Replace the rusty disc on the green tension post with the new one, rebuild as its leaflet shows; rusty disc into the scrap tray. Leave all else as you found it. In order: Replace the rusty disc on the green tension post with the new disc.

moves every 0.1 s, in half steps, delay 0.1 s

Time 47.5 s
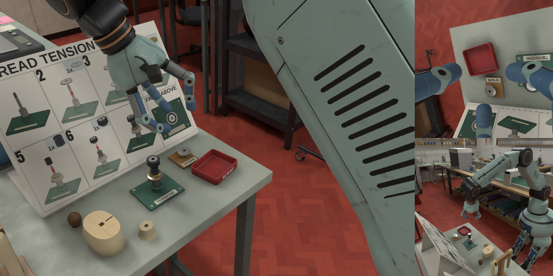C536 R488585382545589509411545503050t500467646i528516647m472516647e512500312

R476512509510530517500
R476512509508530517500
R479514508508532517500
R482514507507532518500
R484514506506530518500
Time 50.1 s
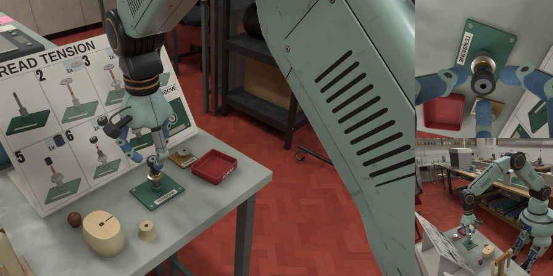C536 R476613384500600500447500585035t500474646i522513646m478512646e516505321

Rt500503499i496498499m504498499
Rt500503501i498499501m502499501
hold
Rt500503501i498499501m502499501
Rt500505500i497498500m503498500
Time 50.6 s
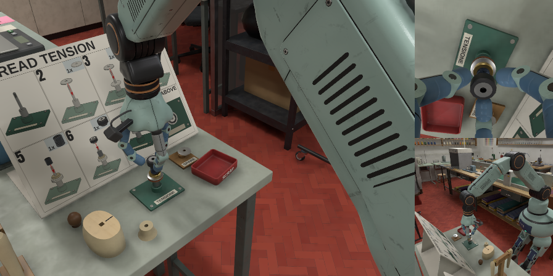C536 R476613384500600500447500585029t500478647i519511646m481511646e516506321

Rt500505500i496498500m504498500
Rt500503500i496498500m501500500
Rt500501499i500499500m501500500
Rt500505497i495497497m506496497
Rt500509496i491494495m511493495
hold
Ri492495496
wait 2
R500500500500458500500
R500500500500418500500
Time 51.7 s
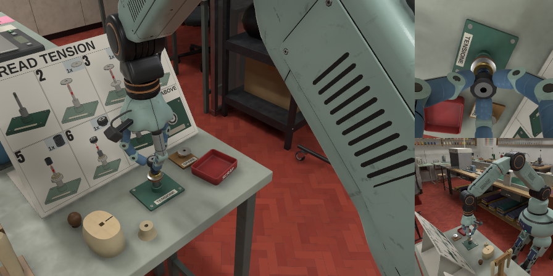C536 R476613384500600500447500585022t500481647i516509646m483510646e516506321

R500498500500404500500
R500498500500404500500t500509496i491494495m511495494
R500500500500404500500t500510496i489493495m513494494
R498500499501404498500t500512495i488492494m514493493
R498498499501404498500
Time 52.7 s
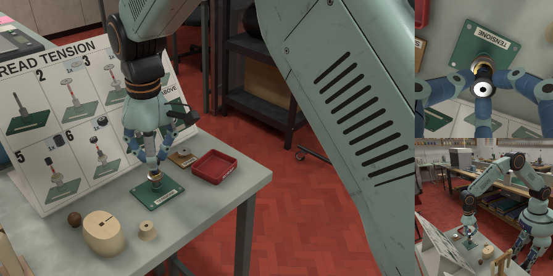C536 R477613384500600500428500431021t500481647i516509646m484509646e516506321

R498498499500404500500
R498498499502406501500
R498498499502404501500
R498498499500410500500t500509496i491494495m509495495
R498500499500444500500t500503499i497498499m503498499
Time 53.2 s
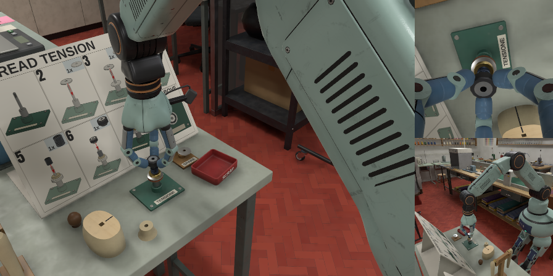C536 R477613384500600500510500400021t500481647i516509646m484509646e516505321

R498500499500482500500t500499500i501500500m499500500
Rt500496500i502501500m497501500
R498500499t500495500i504502500m496502500
Rt500494500i504503500m495503500
Rt500497500i504503500
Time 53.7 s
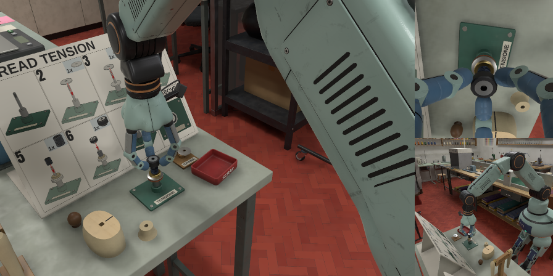C536 R476613384500600500535500406028t500478647i519511647m482510646e516506321

Ri502502500
Ri501500500
hold
hold
R500500500500546500500
R500500500500592500500
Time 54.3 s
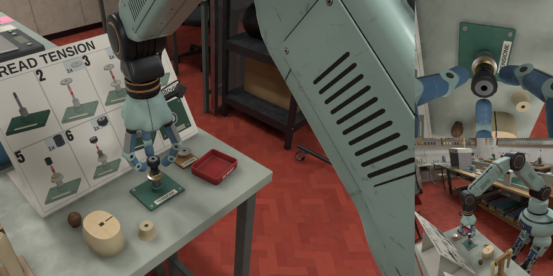C536 R476613384500600500531500405036t500474647i522513647m478513646e516506321

R500500500500610500500
R500500500500610500500
R500500500500612500500
R500500500500612500500
R500500500499608502500
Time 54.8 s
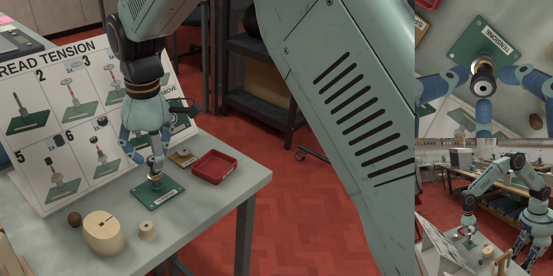C536 R476613384500600500434500425036t500474647i522512647m478513646e516505321

R502500501499610502500
R502500501500610500500
R500500500500610500500
R498500499499610502500
R500500500499610502500
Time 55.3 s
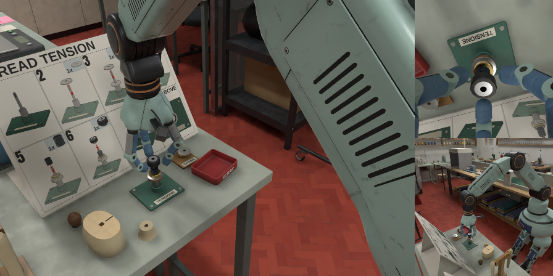C536 R477613384500600500402500519036t500474647i522512647m478513646e516505321

R502502501500610500500
R500502500500608500500
R500500500499610502500
R500500500499610502500
R500500500499610502500
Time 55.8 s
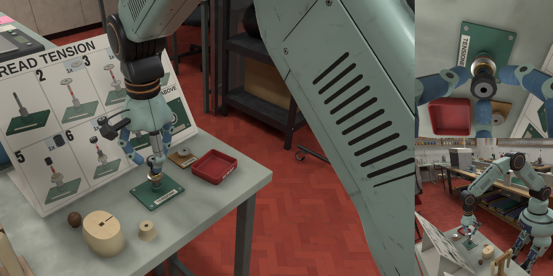C536 R477613384500600500468500595036t500474647i522512647m478513646e516506321

R500500500500608500500
R500500500500608500500
R500500500499608502500
R500500500499610502500
R500500500500610500500
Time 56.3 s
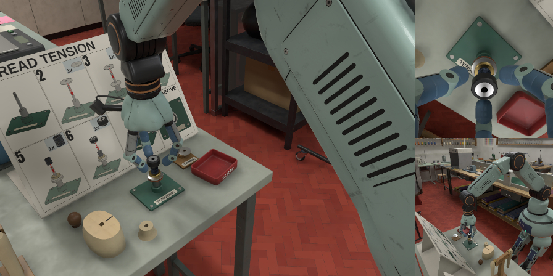C536 R477613384500600500565500576036t500474647i522512647m478513646e516506321

R500500500500610500500
R500500500500610500500
R500500500500610500500
R500500500500608500500
R500500500500610500500
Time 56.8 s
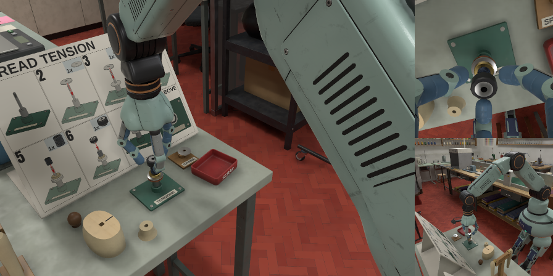C536 R477613384500600500598500482036t500474647i522512647m478513646e516506321

R500500500500604500500
R500500500500564500500
hold
hold
R500500500500500500500t500506500i495498500m504498500
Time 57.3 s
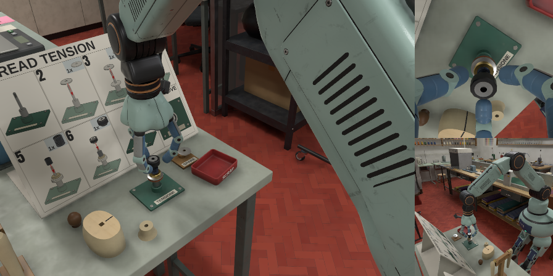C536 R477613384500600500571500429036t500474647i522512647m478513646e516506321

hold
Rt500506500i495498500m504498500
Rt500506500i495497500m504498500
Rt500501499i496497500m504498500
Rt500500499i499499500m504498500
Rt500505498i496498498m503498499
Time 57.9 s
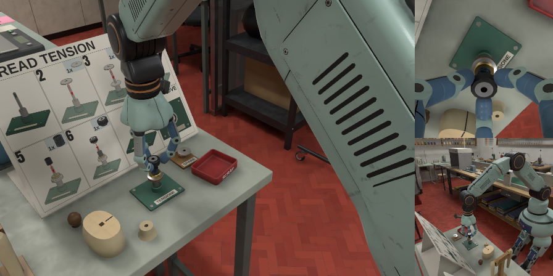C536 R477613384500600500571500429024t500480647i517510647m483510647e516506321

Rt500510496i491495495m507496496
Rt500514495i487493493m511494494
Rt500511496i490494495m509495495
R498500499500492500500
R501500498500454500500i490493495m509494495
R501500498500412500500
R500500500500392500500t500511495i489492494m510493495
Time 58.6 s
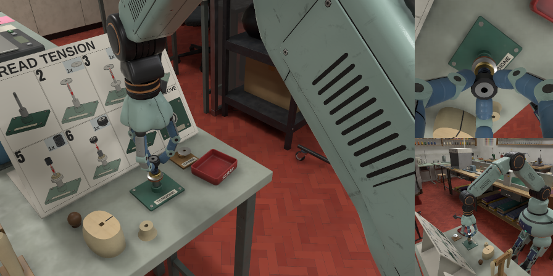C536 R477614384500600500580500440022t500481647i516510646m484510646e516506321

R500500500500390500500t500512495i487491493m512493494
R500498500500392500500t500513494
R500498500500390500500
R500500500500388500500i487490493
R500500500500388500500t500512495m513492493
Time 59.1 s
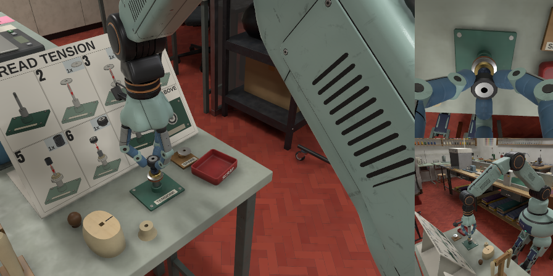C536 R477613384500600500593500537021t500482647i516510646m484510646e516506321

R500498500500388500500
R500498500500392500500
R500500500500392500500
R500500500501388498500
R500498500503392499500
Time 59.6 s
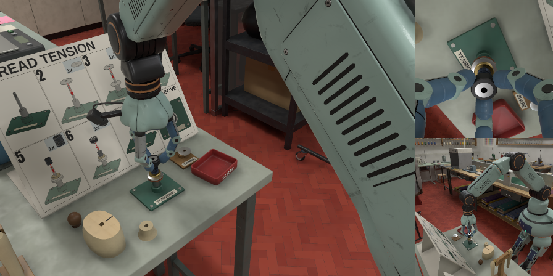C536 R477613384500600499513501599021t500482647i515510646m484509646e516506321

R500498500500390500500
R500500500500392500500
R500500500500390500500
R500498500501388498500
R500498500501388498500
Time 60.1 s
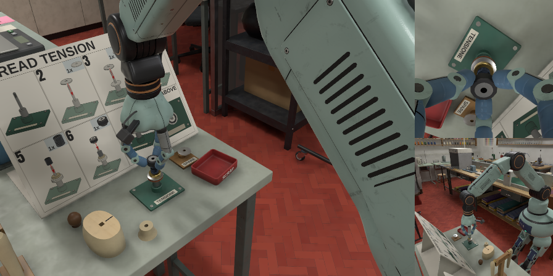C536 R477613384500600500421500562021t500482647i515509646m484509646e516506321

R500498500500390500500
R500500500500390500500
R500500500500392500500
R498498499501392498500
R498498499501388498500i488490493
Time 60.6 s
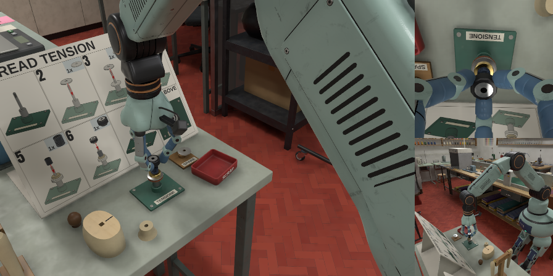C536 R477613384500600500407500463021t500481647i515509646m484509646e516506321

R500498500500388500500
R500498500500390500500
R498498499500392500500
R498498499500392500500
R500498500500400500500t500510496i491493495m509494495
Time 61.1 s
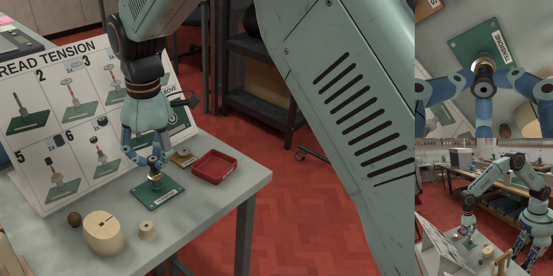C536 R477613384500600500487500401021t500481647i516509647m484509646e516506321

R500498500502436501500t500503499i497497499m503498499
Rt500499500i501501500m499500500
Rt500497500i502501500m497501500
Rt500495500i504502500m496502500
Rt500493499i505503499m494503500
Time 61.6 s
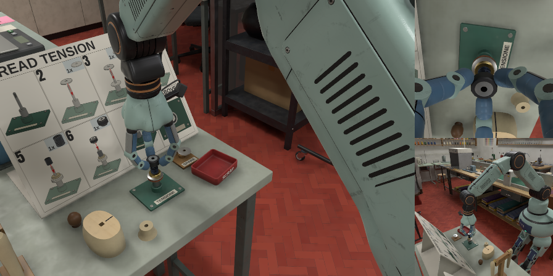C536 R477613384500600501535501406025t500479648i518510647m482510647e516505321

Rt500496499m497502500
Ri502501500m498501500
hold
hold
R500502500498546499500
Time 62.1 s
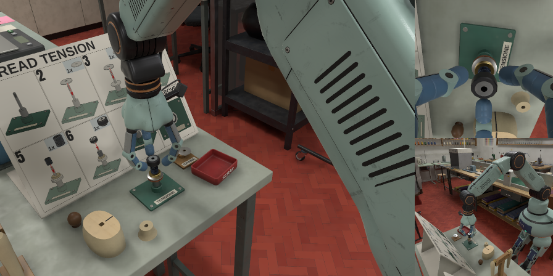C536 R477613384500600500534501406035t500474646i522513647m478513646e516505321

R500502500498592499500
R500500500500608500500
R500498500502608501500
R500498500500610500500
R500500500499608502500
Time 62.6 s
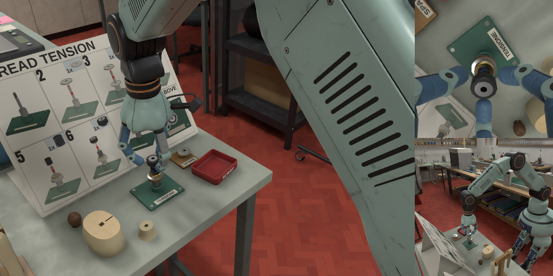C536 R477613384500600500451500413035t500474646i522513647m478512647e516505321

R500502500499610502500
R500500500500612500500
R500500500500610500500
R498500499500610500500
R500500500499608502500
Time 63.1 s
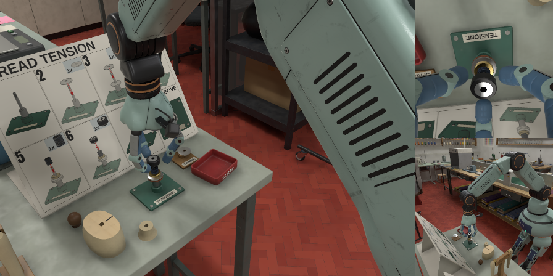C536 R477613384500600500400500499035t500474646i522513647m478512647e516505321

R500500500499610502500
R500500500500610500500
R500500500500610500500
R500500500499608502500
R500500500499612502500
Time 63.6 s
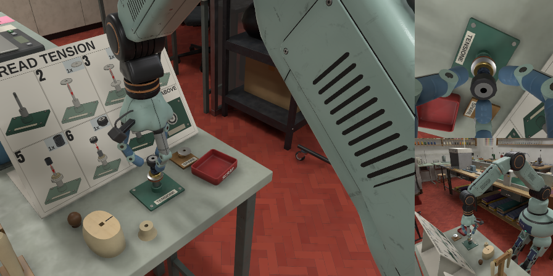C536 R477613384500600500448500586035t500474646i522513647m478512647e516506321

R500500500500610500500
R500500500500610500500
R500500500499610502500
R502500501499612502500
R500500500500610500500
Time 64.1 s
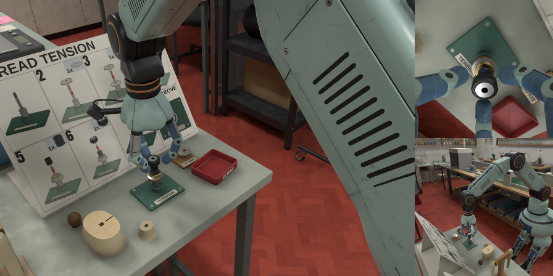C536 R477613384500600500548500588035t500474646i522513647m478512647e516506321

R500500500500610500500
R500500500500610500500
R500498500500612500500
R500500500500610500500
R500500500500608500500
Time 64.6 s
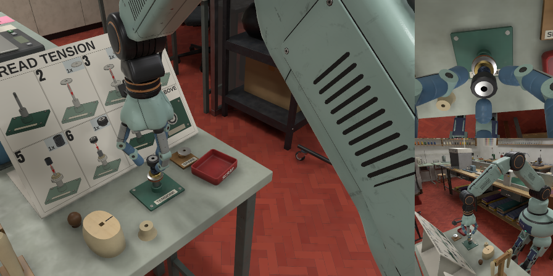C536 R477613384500600500600500502035t500474646i522513647m478512647e516506321

R500500500500610500500
R500500500502602501500
R500500500502562501500
R498500499500520500500
hold
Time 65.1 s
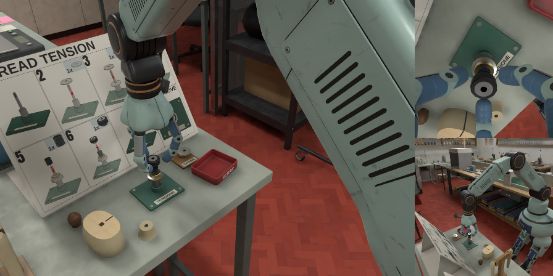C536 R477613384500600501571500430035t500474646i522513647m478512647e516505321

Rt500505500i495497500m504498500
R502500501500500500500
Ri495497500m504498500
Rt500505500i495497500m504498500
Ri495497500m504498500
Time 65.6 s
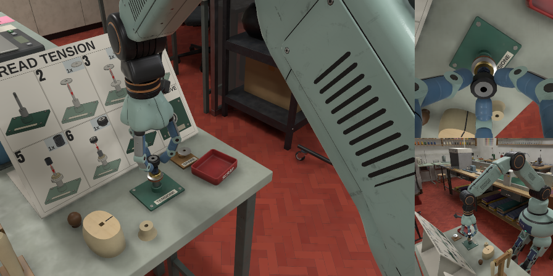C536 R477613384500600500571500429026t500479646i517510647m482511647e516505321

Rt500502500i499500499m502499500
Rt500503498i494496496m505497497
Rt500507496i488493493m510494494
R498500499500492500500t500509496i486492493m512493494
R498498499500454500500t500507497i489494495m509495496
R500498500500412500500
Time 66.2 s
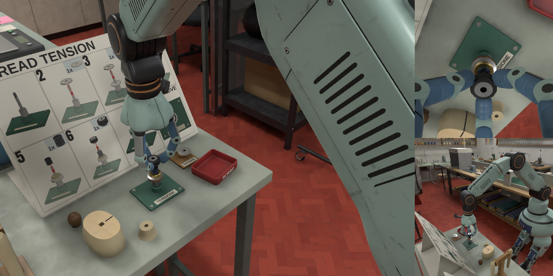C536 R477613384500600500572500431022t500481646i516509646m483509646e516505321

R500498500500394500500t500507497i488493494m510495495
R499498497500390500500t500508496i487492493m512494494
R499498497500390500500t500510496i486492493m513493493
R499498497500390500500
R499498497501390498500t500509496
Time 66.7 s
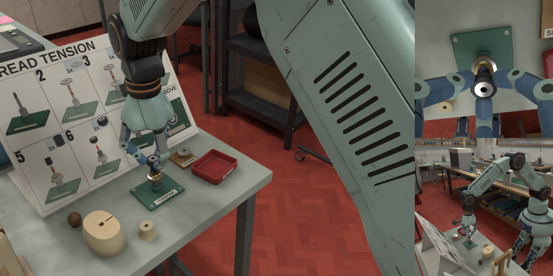C536 R477613384500600500598500518022t500481646i516509646m484510646e516505321

R501498498501390498500i486491492
R501498498500390500500
R501498498500390500500
R501498498500390500500
R500498500500390500500
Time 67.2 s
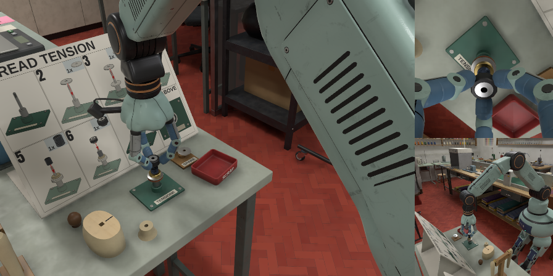C536 R477613384500600500534500594021t500482646i516509647m484510646e516505321

R500498500501392498500
R501498498501392498500
R501498498500392500500
R500498500500390500500
R500498500501390498500
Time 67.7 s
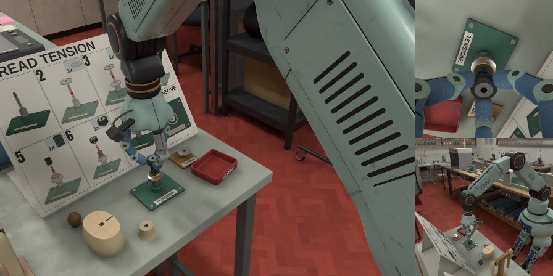C536 R477613384500600500436500576021t500482646i515509646m483510646e516505321

R500498500501390498500
R500498500501390498500
R500498500500388500500
R500498500500390500500
R500498500501392498500
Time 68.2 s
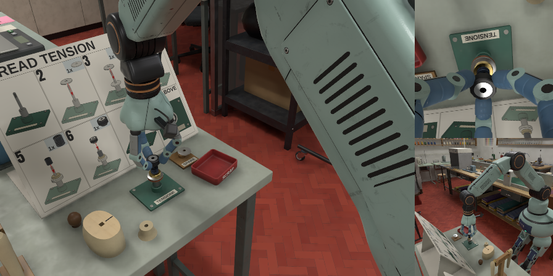C536 R477613384500600500402500482021t500481646i515509646m483509646e516505321

R500498500501390498500
R500498500500390500500i487491493m514494493
R500498500500390500500
R500498500500392500500
R500498500500388500500
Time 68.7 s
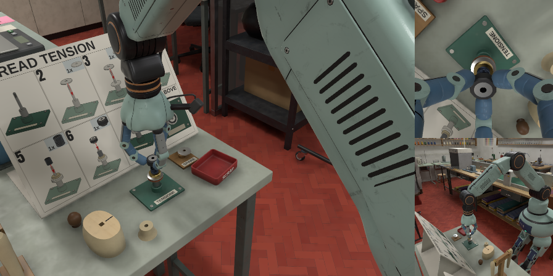C536 R477613384500600500465500406021t500481646i515509646m483509646e516505321

R500498500500398500500t500507497i490494495m510495495
R498498499502434501500t500502499i497498499m504498499
Rt500499500i501500500m499500500
Rt500497500i502501500m497502500
Rt500495500i503502500m496502500
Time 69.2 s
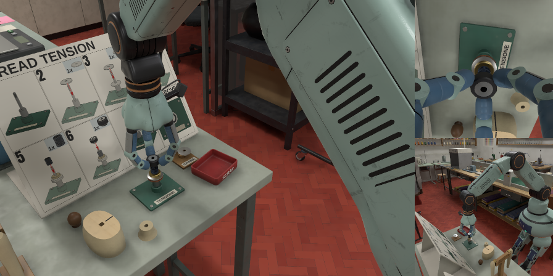C536 R477613384500600500535500406024t500480646i517510647m483510646e516505321

Ri502502499
Rt500498500i502501499m498501500
Ri503501500
Rt500499500i502501500m499501500
Ri502501500
Ri501501500
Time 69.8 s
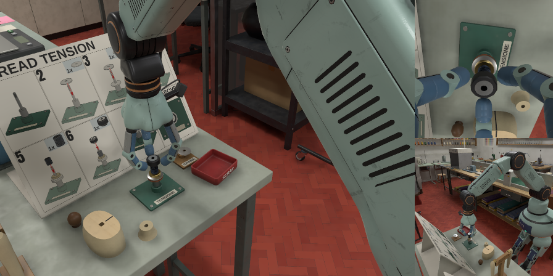C536 R477613384500600500534500406034t500475646i522512646m479512646e516505321

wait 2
R500500500500546500500
R500500500500592500500
R500500500500608500500
R502500501500608500500
R502500501499610502500
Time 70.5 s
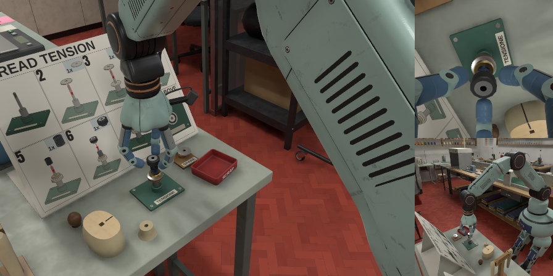C536 R477613384500600501481501402034t500475646i522513646m479513646e516505321

R500500500499610502500
R500500500497612501500
R500500500498612499500
R500500500500610500500
R500500500500608500500
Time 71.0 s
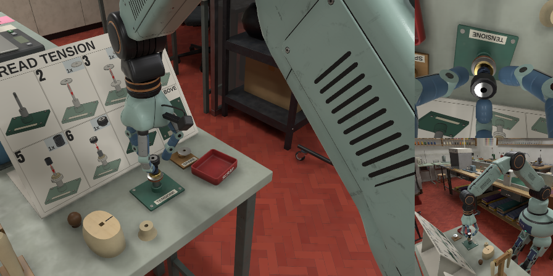C536 R477613384500600500405500469034t500475646i522513646m479513646e516505321

R500500500499610502500
R500500500499612502500
R500498500500608500500
R500500500500610500500
R500500500500608500500
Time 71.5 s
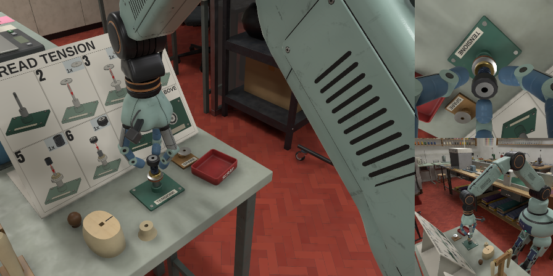C536 R477613384500600500425500566034t500475646i522513646m479513646e516505321

R500500500500610500500
R499500502499610502500
R500500500499610502500
R500500500500610500500
R500500500500610500500
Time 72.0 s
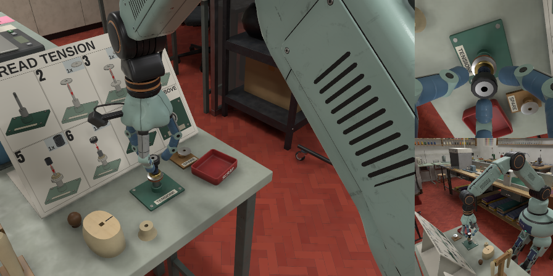C536 R477613384500600500519500598034t500475646i522513646m479513646e516505321

R500500500500612500500
R500500500500610500500
R500500500500608500500
R500500500502608501500
R500500500502610501500
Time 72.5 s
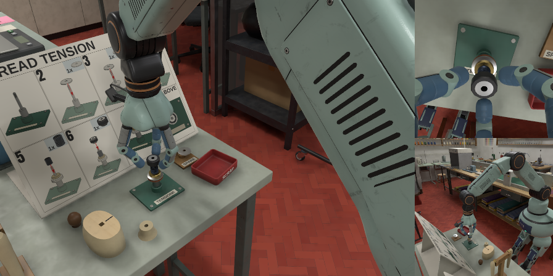C536 R477613384500600499595500533034t500475646i522513646m479513646e516506321

R500500500499610502500
R500500500499608502500
R500500500500602500500
R498500499500564500500
hold
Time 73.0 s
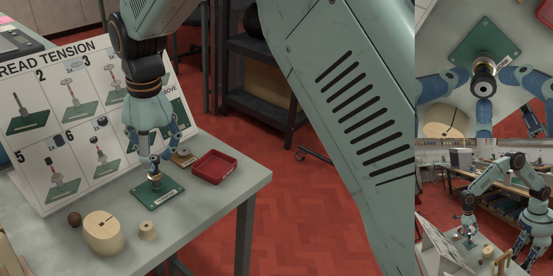C536 R477613384500600500578500437034t500475646i522513646m479513646e516505321

R500500500
R502500501500500500500t500504500i496498500m504498500
hold
Ri496498500m504498500
Rt500504500i496498500m504497500
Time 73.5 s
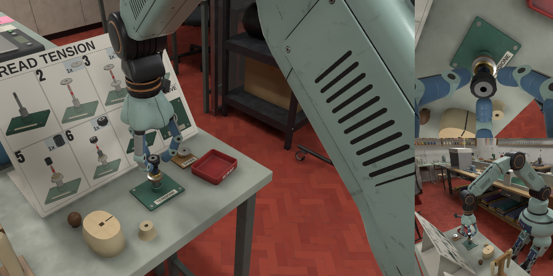C536 R477613384500600500571500429029t500477646i520511646m481511646e516505321

Rt500504500i496498500m504497500
Rt500504500i496498500m500499500
Rt500501499i497498498m504498498
Rt500505497i492495495m509495495
R498500499500492500500t500507497i491494495m511494495
R498500499500454500500
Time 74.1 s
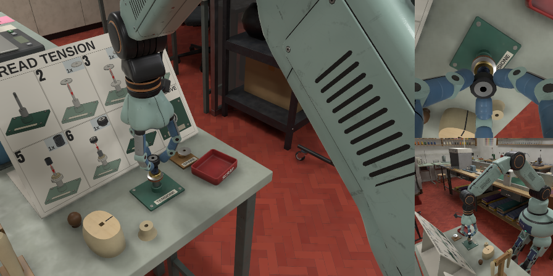C536 R477613384500600500571500429023t500480646i517510646m483510646e516505321

R500500500501412498500i491495496m509495496
R500498500501394498500t500506497i490494495m510495495
R500498500500390500500t500508496i489494494m511494494
R500500500500388500500t500509496i488493494m513493494
R500500500500390500500i487492493m513493493
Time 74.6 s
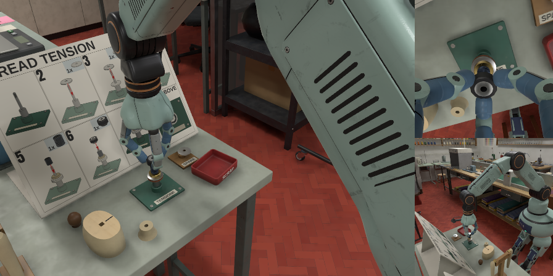C536 R477613384500600500600500497022t500481646i516510646m484509646e516505321

R501498498500390500500
R501498498501388498500
R500498500501390498500
R500498500500388500500
R501498498500390500500
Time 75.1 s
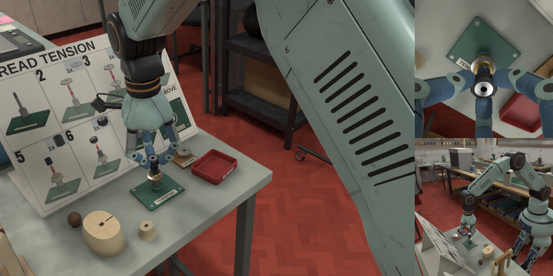C536 R477613384500600500553500585021t500481646i516509646m484509646e516505321

R501498498500392500500
R501498498501390498500
R501498498501390498500
R501498498500390500500
R500498500500390500500
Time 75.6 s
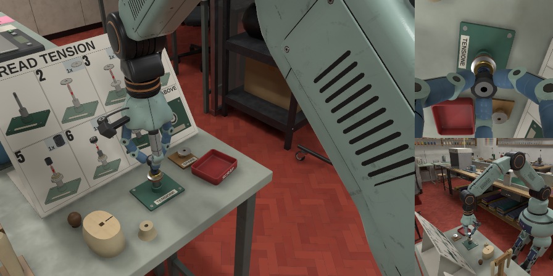C536 R477613384500600500453500588021t500482646i516510646m484509646e516505321

R500498500501392498500
R500498500501390498500
R500498500500388500500
R500498500500390500500
R501498498501390498500m514494493
